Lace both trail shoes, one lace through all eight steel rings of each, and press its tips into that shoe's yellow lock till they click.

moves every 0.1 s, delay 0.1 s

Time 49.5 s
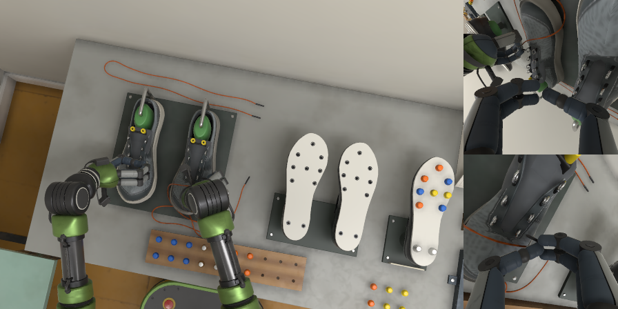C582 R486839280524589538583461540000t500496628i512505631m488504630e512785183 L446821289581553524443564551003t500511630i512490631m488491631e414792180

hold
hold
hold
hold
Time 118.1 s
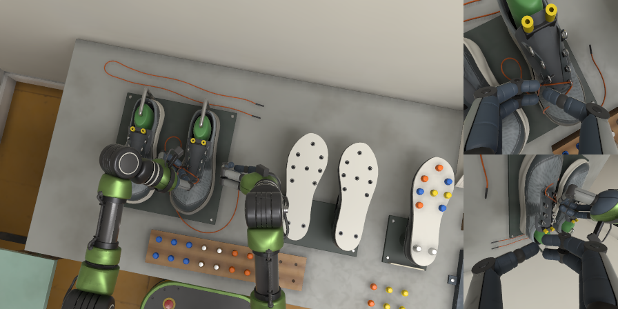C582 R500813286443570543419445482003t500489629i512510631m488509630e522788176 L465837288529592525569498428003t500511630i512490630m488490631e422786202

L502506501
Lt500495500i500504500m500504500
L501500500i500505500m500505500
L502499499t500495500m500505500
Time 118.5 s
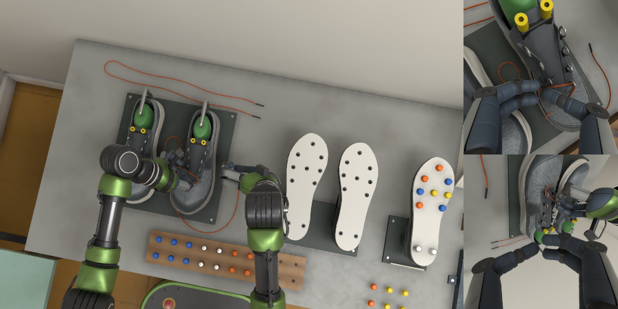C582 R500813286443570543419445482003t500489629i512510631m488509630e522788176 L466839289530592526567498426000t500509630i512491631m488492631e422786202

Lt500495500i500505500m500505500
Lt500495500i500505500m500505500
Lt500499499i500501499m500501499
Lt500496497i500504498m500503498
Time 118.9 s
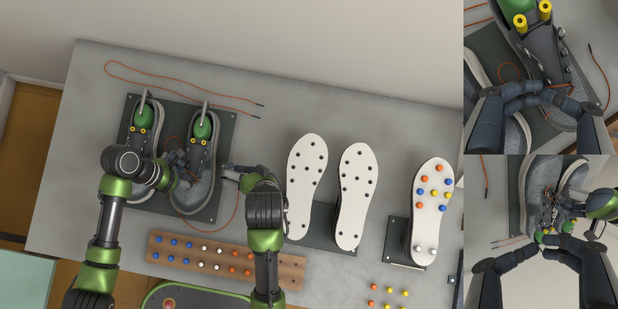C582 R500813286443570543419445482003t500489629i512510631m488509630e522788176 L466838289530592526567499426000t500505631i512495632m488496632e422786202

Lt500495496i500505497m500504497
Lt500495497m500504498
hold
L499500499
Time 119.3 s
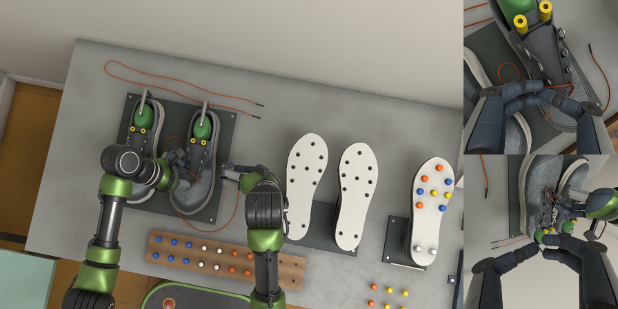C582 R500813286443570543419445482003t500489629i512510631m488509630e522788176 L466838289530592526567498426000t500504629i512495631m488497631e422786202

L493500499
L487498499
L484486501501500500500
L485471505503500501500t500497499i500503498m500503499
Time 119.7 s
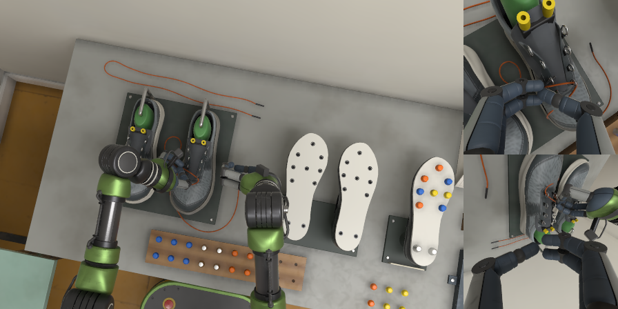C582 R500813286443570543419445482003t500489629i512510631m488509630e522788176 L464838289530592526567498426000t500504629i512495631m488497631e421786202

L490458512507499502500t500498499m500502499
L494451518511498503500
L498448524514498503500
L499447526514498503500
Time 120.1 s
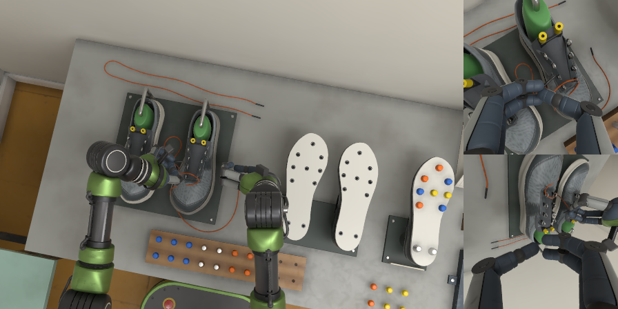C582 R500813286443570543419445482003t500489629i512510631m488509630e522788176 L460825294528590534568507427000t500504629i512496631m488496631e420786203

L499447526515498504500
L499447526515498504500
L499448526515497504500
L499452528513497504500
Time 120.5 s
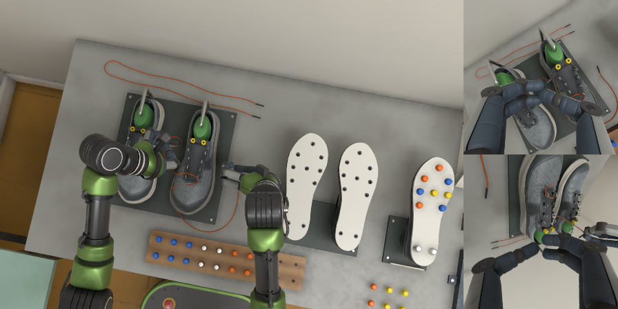C582 R500813286443570543419445482003t500489629i512510631m488509630e522788176 L460807303523584550569522431000t500504629i512496631m488496631e422783207

L501471532507497507500
L503495535499498510500
L504523529489498512500
L505541519483499512500
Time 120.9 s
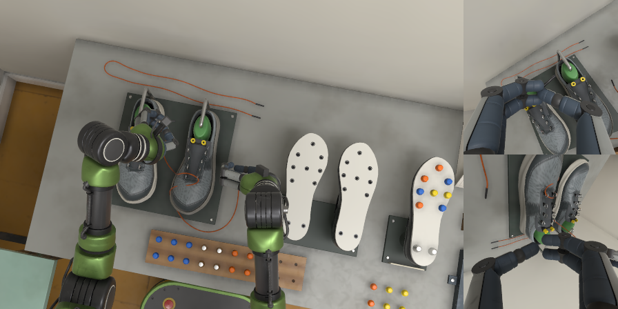C582 R500813286443570543419445482003t500489629i512510631m488509630e522788176 L460798315514582555569532435000t500504629i512496631m488496631e425777218

L504550501483499511500t500497499
L502551485486500510500m500503499
L500546469491500509500t500496498m500503498
L497541459496501508500t500498499m500503499
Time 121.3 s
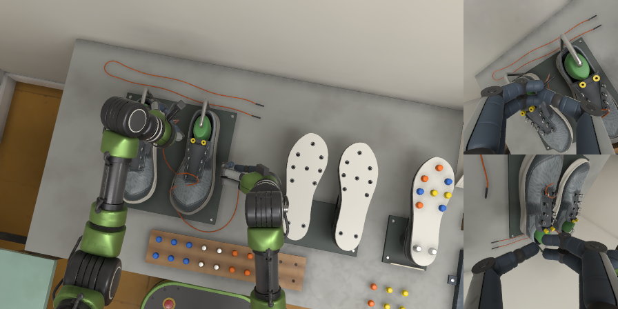C582 R500814287443570543419445482003t500489629i512510631m488509630e522788176 L461816315502592538566528430000t500504629i512495632m488496631e428774222

L493535452499501507500
L490531450502500506500
L492528454502500505500
L497527460502500504500
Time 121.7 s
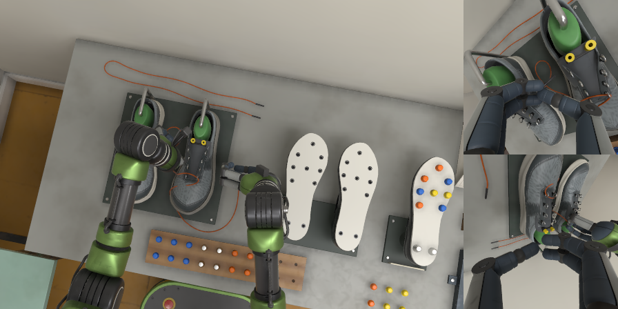C582 R500813286443570543419445482003t500489629i512510631m488509630e522788176 L458828299495593537563532429000t500504629i512495632m488496631e427783206

L505523473
L511520485
L510512494
hold
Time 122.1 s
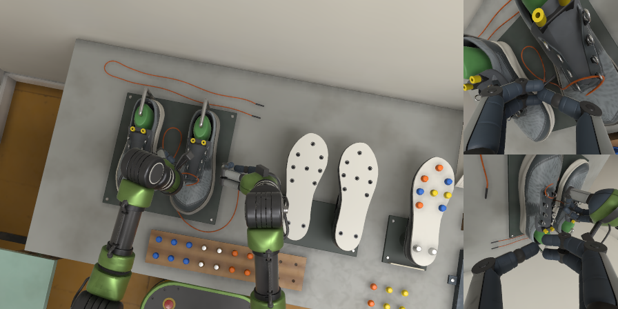C582 R500813286443570543419445482003t500489629i512510631m488509630e522788176 L460836291492592539562535429000t500504629i512495632m488496631e427786200

hold
hold
Lt500497498
Lm500503498
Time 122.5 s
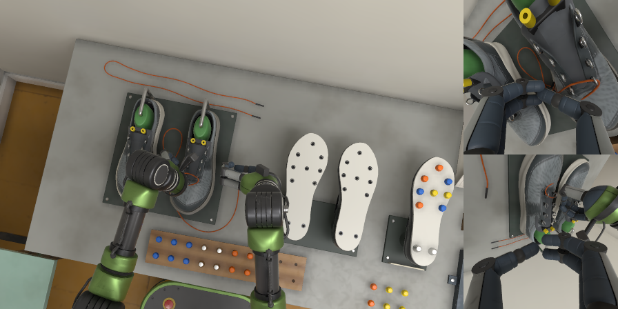C582 R500813286443570543419445482003t500489629i512510631m488509630e522788176 L461837291492592538562535429000t500504629i512497631m488496631e427786200

Lt500501500i500499500m500500499
L500499499
hold
Li500501499
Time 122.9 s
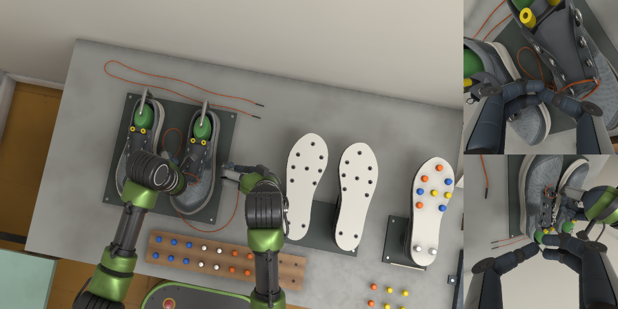C582 R500813286443570543419445482003t500489629i512510631m488509630e522788176 L461837291492592538562535429000t500505630i512496631m488496631e427786200

Lt500499499
hold
hold
hold
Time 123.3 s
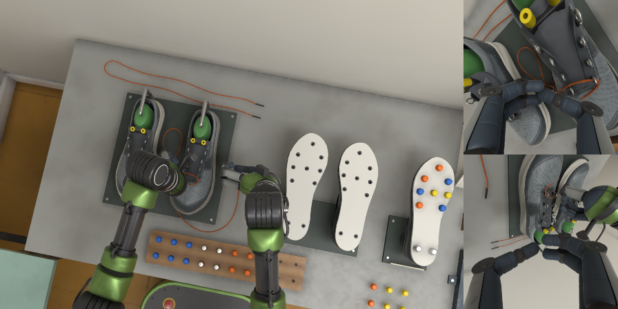C582 R500813286443570543419445482003t500489629i512510631m488509630e522788176 L461837291492592538562535429000t500505629i512496630m488496631e427786200

hold
hold
hold
hold
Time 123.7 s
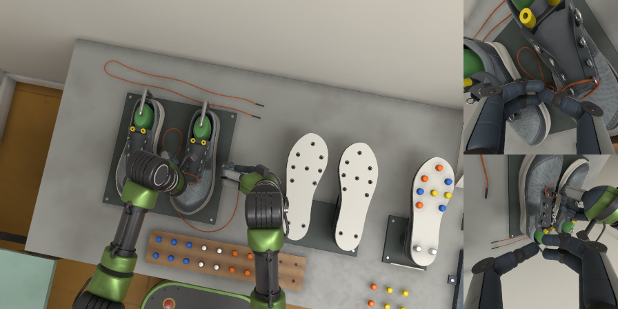C582 R500813286443570543419445482003t500489629i512510631m488509630e522788176 L461837291492592538562535429000t500505629i512496630m488496631e427786200

hold
hold
hold
hold
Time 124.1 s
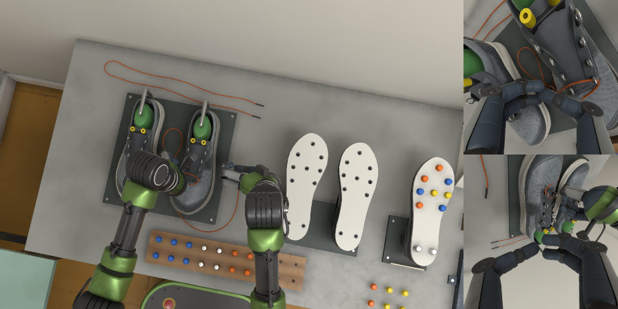C582 R500813286443570543419445482003t500489629i512510631m488509630e522788176 L461837291492592538562535429000t500505629i512496630m488496631e427786200

hold
hold
hold
hold
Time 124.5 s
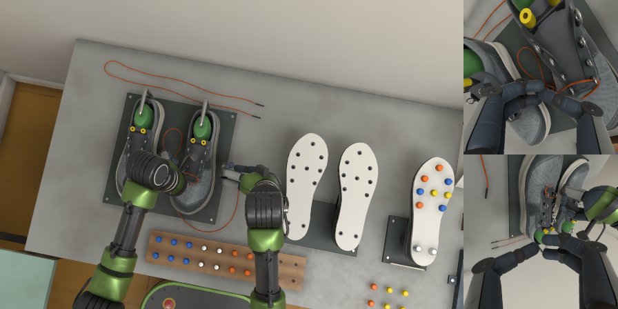C582 R500813286443570543419445482003t500489629i512510631m488509630e522788176 L461837291492592538562535429000t500505629i512496630m488496631e427786200

hold
hold
hold
hold
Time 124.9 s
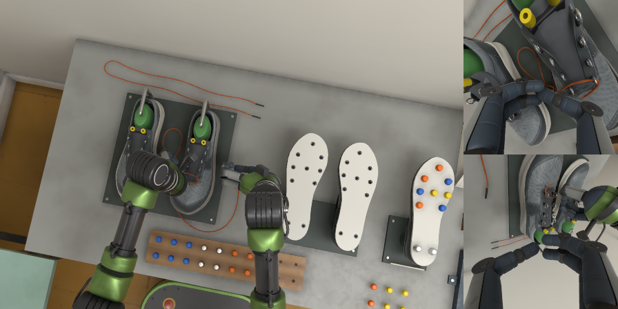C582 R500813286443570543419445482003t500489629i512510631m488509630e522788176 L461837291492592538562535429000t500505629i512496630m488496631e427786200

hold
hold
hold
hold
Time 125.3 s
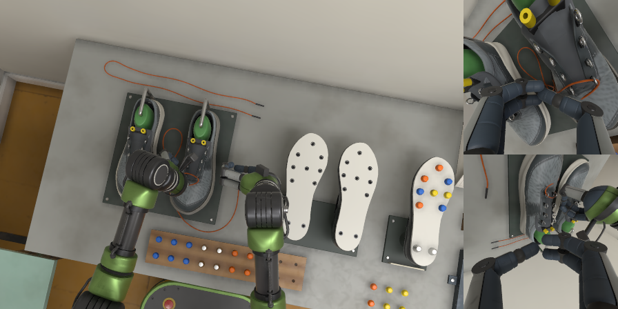C582 R500813286443570543419445482003t500489629i512510631m488509630e522788176 L461837291492592538562535429000t500505629i512496630m488496631e427786200

hold
hold
hold
hold
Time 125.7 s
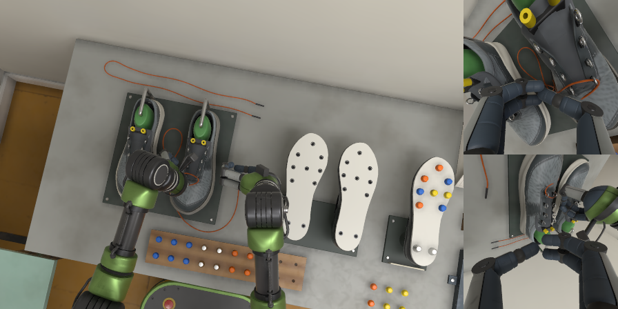C582 R500813286443570543419445482003t500489629i512510631m488509630e522788176 L461837291492592538562535429000t500505629i512496630m488496631e427786200

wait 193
Rt500505500i500494499m500495500 L499488497501500500500
L499476495503502499500
Rt500505500 L496466493507507497500
Rt500502499i500499499m500499499 L492464492513514495500
Rt500504498i500497499m500497499 L487469491517519493500
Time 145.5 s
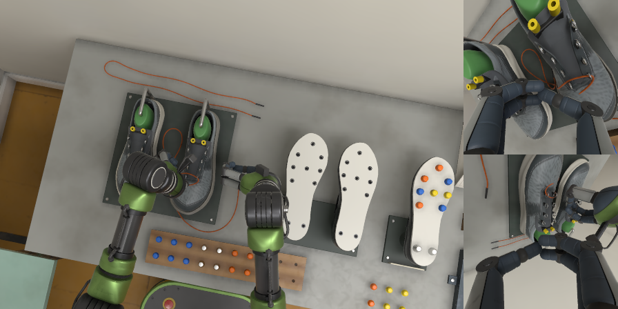C582 R500813286443570543419445482000t500494630i512505630m488505631e522788176 L460829289496590543559537428000t500505629i512496630m488496631e425788196

R498498499501500499500t500504497m500497498 L485475492520521492500
R490493499504496496500i500497499 L485481493520522493500
R480486500508492492500t500501500i500499500m500499500 L485484494521523494500
R468479500513487487500 L484485495521523496500
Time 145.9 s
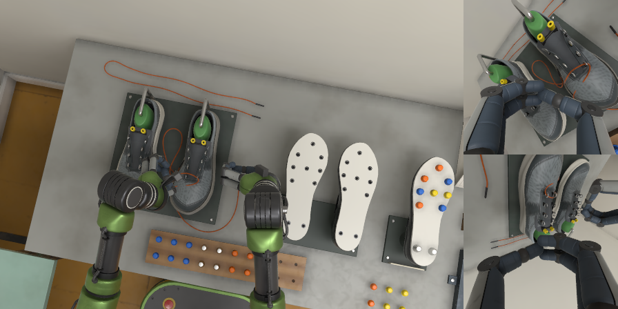C582 R498812286444570543418447479000t500495628i512504630m488504630e521788176 L456820288516577561544550425000t500505629i512496630m488496631e419792184

R460474501516484484500 L483485495522523497500
R454473501518481481500 L483484495522523498500
R452477501518479479500 L483484495522523499500
R455494501514477477500 L484485495522523501500
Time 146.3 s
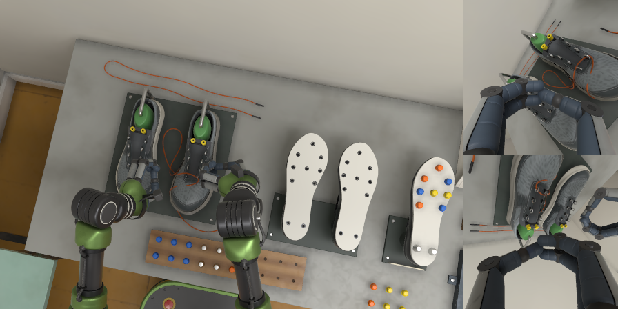C582 R485804287449572546416470454000t500495629i512504630m488504630e516789174 L451815286537559571526567431000t500505629i512496630m488496631e416793175

R460514501509476475500 L484485495523522502500
R466533501503477473500 L484485495523522504500
R470543501500478472500 L484484496523521505500
R471549501499479472500 L484484496523521506500
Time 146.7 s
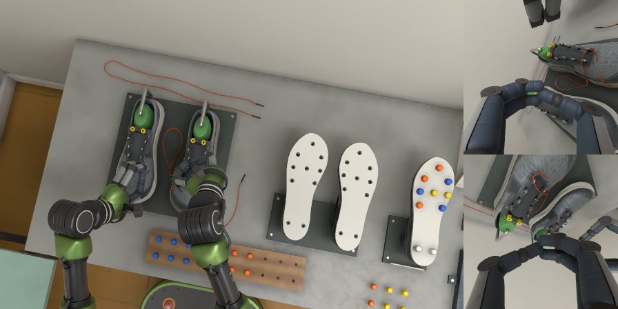C582 R471810287460582541428499431000t500495629i512504630m488504630e510787175 L445809285555541572507584446000t500505629i512496630m488496631e415794170

R472551501499479472500 L485484496523521507500
R472551500498479472500 L485484495523521508500
R472551500498479472500 L486484496523520509500
R472551500498479472500 L486485496523520510500
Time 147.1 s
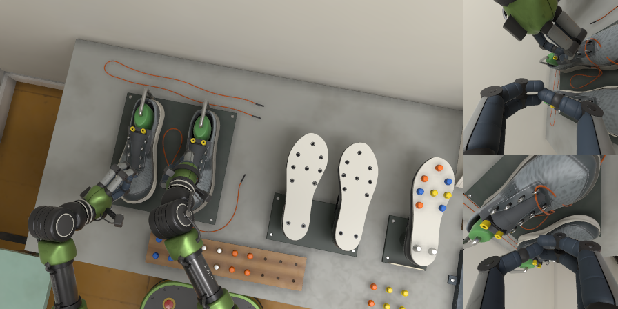C582 R462828288481593531451519415000t500495629i512504630m488504630e504785180 L440803284570528566489595472000t500505629i512496630m488496631e414794169

R474551500498480473500 L487485497523519511500
R482549500498485479500 L487485496523519512500
R490545499498490486500 L487485497523518513500
R498537498 L488485497523518513500
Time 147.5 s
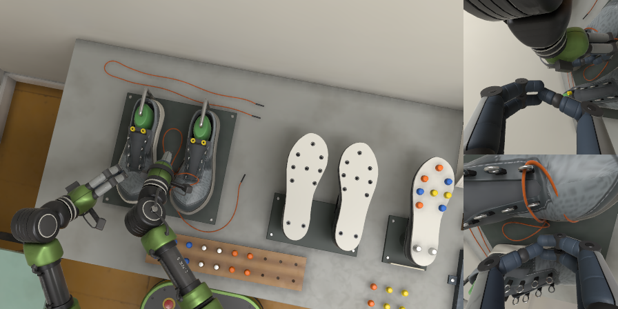C582 R454845288503596528478527406000t500495629i512504630m488504630e495779186 L436798282580522555473596502000t500505629i512496630m488496631e414794170

R500528498 L489485497522518514500
R501516498 L489485496522517515500
R501507499t500503498i500498499m500498499 L489485496522516516500
Rt500504497i500497498m500497498 L489486497522516517500
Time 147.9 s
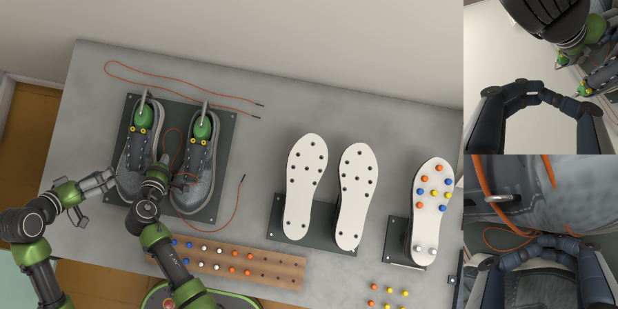C582 R454855288506596527481527406000t500495629i512504630m488504630e493777188 L432794281587524543460586533000t500505629i512496630m488496631e413793173

L489486497522516517500
Rt500503498 L490486497521516518500
L490486497521515518500
L491486497521514519500
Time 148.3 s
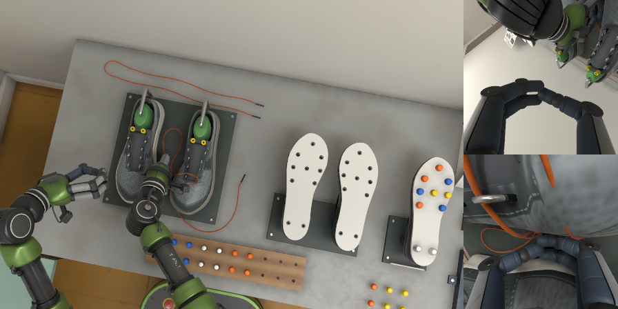C582 R454855288506596527481527406000t500496628i512504630m488504630e493777189 L428789280588532533453564561000t500505629i512496630m488496631e411793175

L491486496521514519500
L491486496521514520500
L491487496520513520500
L491487497520513520500
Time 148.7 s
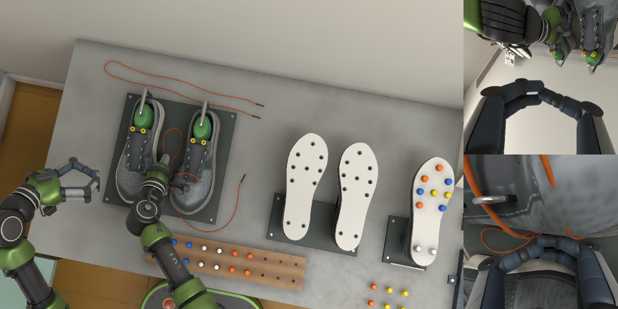C582 R454855288506596527481527406000t500496628i512504630m488504630e493777188 L424785279584546528454535581000t500505629i512496630m488496631e411793177

L492488496519512520500
L495491497514508514500
hold
L500498498
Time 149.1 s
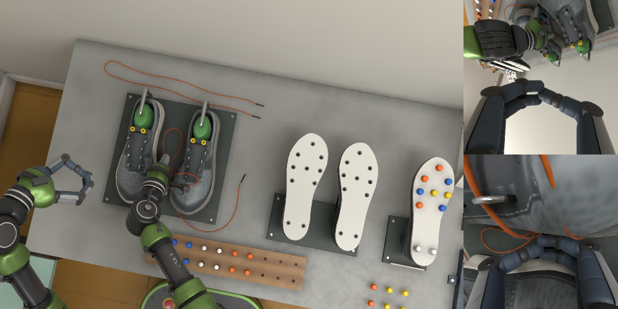C582 R454855288506596527481527406000t500496628i512504630m488504630e493777188 L421782279577557528460509591000t500505629i512496630m488496631e411793177

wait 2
L501499499
hold
L502499498
L503499498
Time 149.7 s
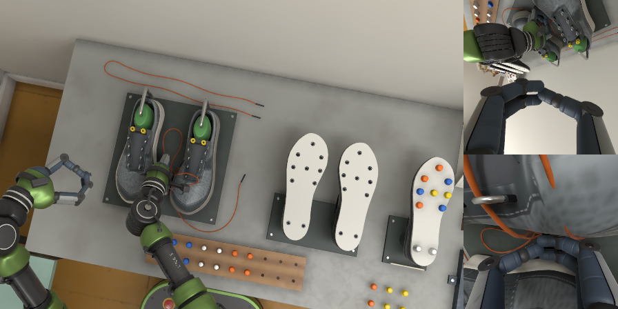C582 R454855288506596527481527406000t500496628i512504630m488504630e493777188 L421782279577557529460508591000t500505629i512496630m488496631e411793177

hold
hold
hold
hold
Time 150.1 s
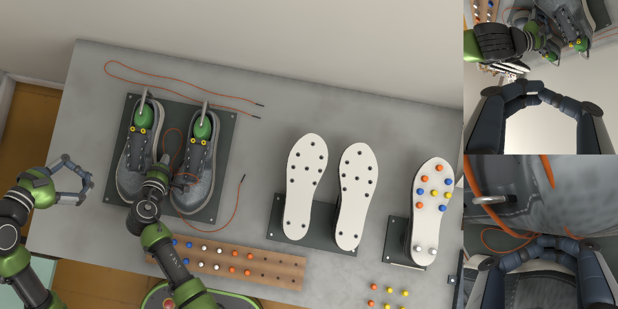C582 R454855288506596527481527406000t500496628i512504630m488504630e493777188 L422782279577557529460508591000t500505629i512496630m488496631e411793177

hold
hold
hold
hold
